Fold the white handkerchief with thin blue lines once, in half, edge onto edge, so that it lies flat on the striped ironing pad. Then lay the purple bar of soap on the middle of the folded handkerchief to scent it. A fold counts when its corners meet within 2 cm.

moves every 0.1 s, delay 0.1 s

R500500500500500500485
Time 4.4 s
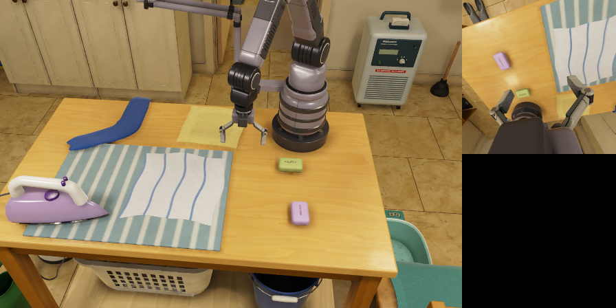C544 R503684456500600499401500510092

R492513495501507500500
R479533487501517499470
R470546482501523499500
R467550481501525500468
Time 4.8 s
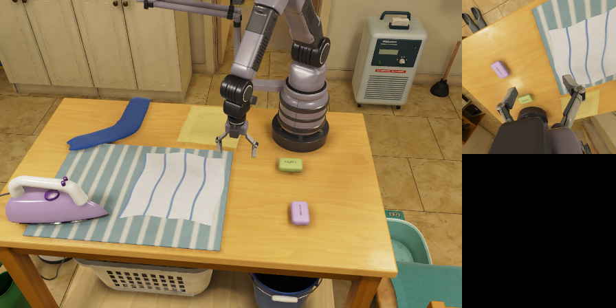C544 R498693453501600501403500526076

R467550481500526501500
R468550481499526501500
R471550482499525501500
R475551485499523501500
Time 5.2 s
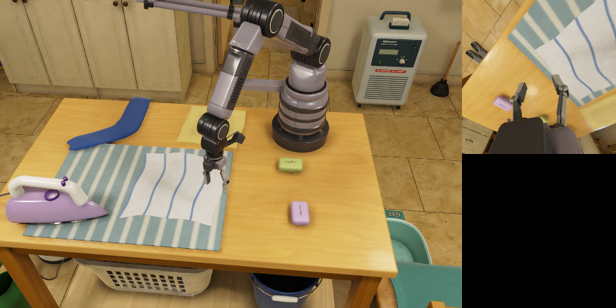C544 R484714445500600501420500560048

R482549489499519501500
R489544494499513500500
R495534497500507500500
R499524499
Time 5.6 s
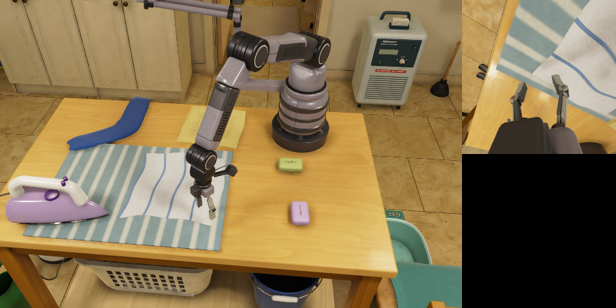C544 R477734440500600500437500578048

R500514499
R500506500
hold
hold
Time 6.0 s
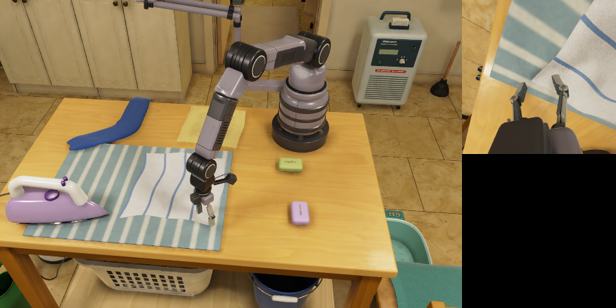C544 R476739440500600500438500578048

hold
R501501500500501500500
R502502501500502500500
R503504502500502500500
R504504503500502500500
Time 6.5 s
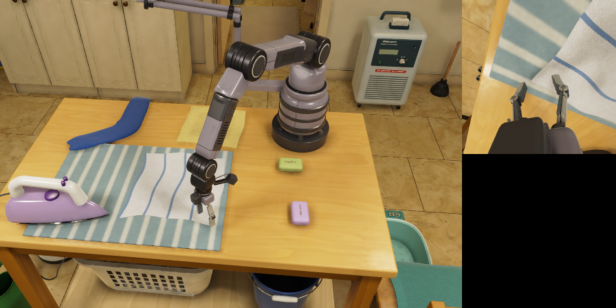C544 R477740441500600500439500579048

R503504503500502500500
R503504502500502500500
R502505501500502500500
R500505500
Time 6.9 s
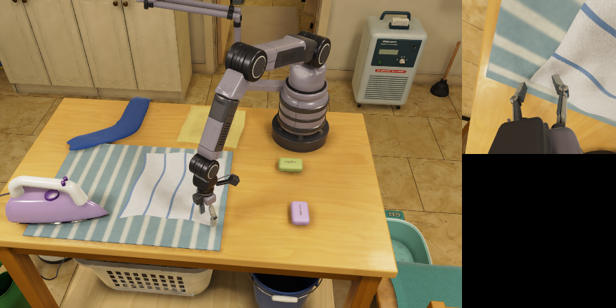C544 R478742442500600500441500581048

R498505499
R498506499
R499506499
R498505498
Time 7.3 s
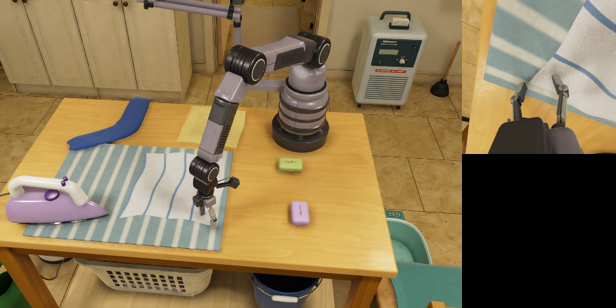C544 R478744441500600500442500581048

R500500500
hold
hold
hold
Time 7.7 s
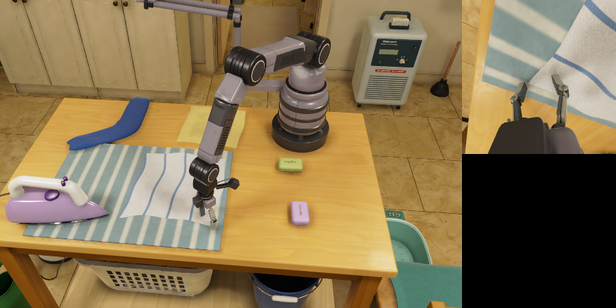C544 R478744441500600500442500581048

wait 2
R499501500500500500497
R499501500500500500491
R499501501
R498501502500500500489
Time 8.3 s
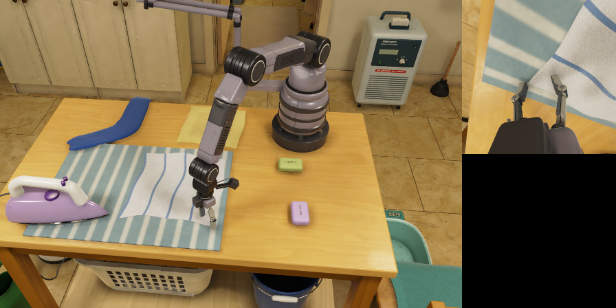C544 R478744441500600500442500581042

R498501503
R499501503499500500491
R499501503
R498501503500500499490
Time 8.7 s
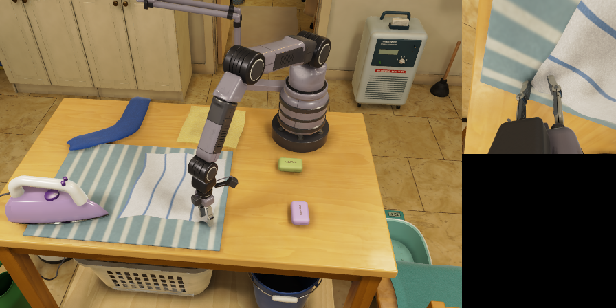C544 R477744443499600500442500581029

R498501503
R498501503500500500492
R498501503
R498501503500500500492
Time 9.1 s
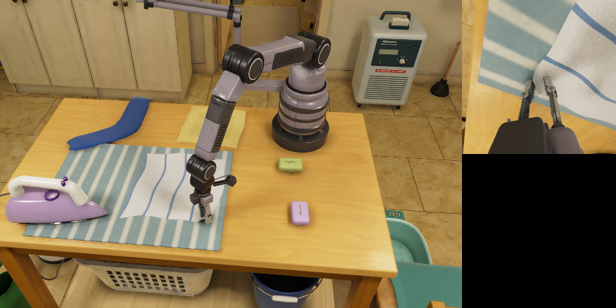C544 R476744444500600500442500581017

R498501503
R498502503499500500493
R498502504499500500495
R497502505500500500500
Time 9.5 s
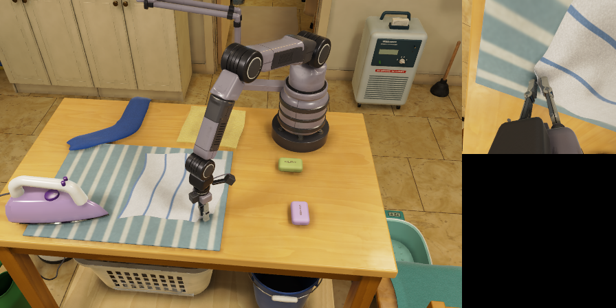C544 R475744445500600500442500581006

hold
R499501502
R499497503
R498492504
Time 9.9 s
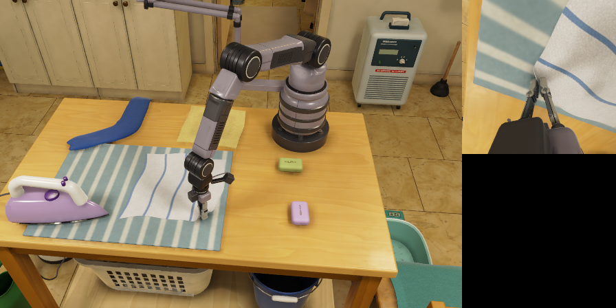C544 R474744446500600500442500581002

R498493502
R499497501
hold
hold
R495492506
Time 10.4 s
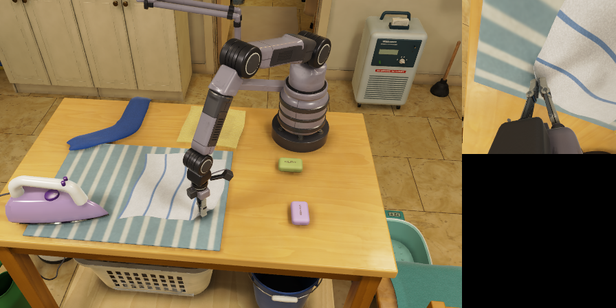C544 R474741447500600500442500581002

R488485514501499500500
R483483520501498501500
R480486524
R478491527501500501500
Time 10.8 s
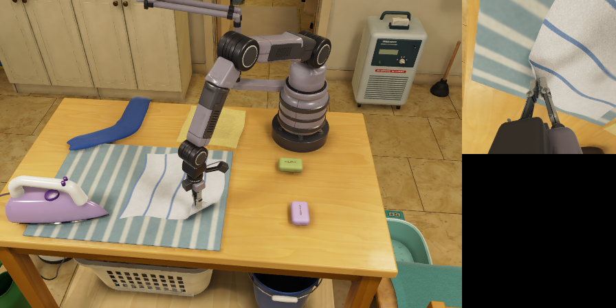C544 R469737452499600501441499581002

R477495528502500502500
R478499529503500502500
R478502529502501502500
R478503529502503503500
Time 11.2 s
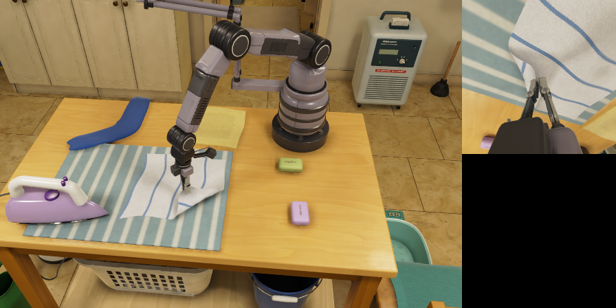C544 R460734464497600503441496580002

R478503529502504503500
R478502529502505504500
R479501530502506504500
R482500532503508504500
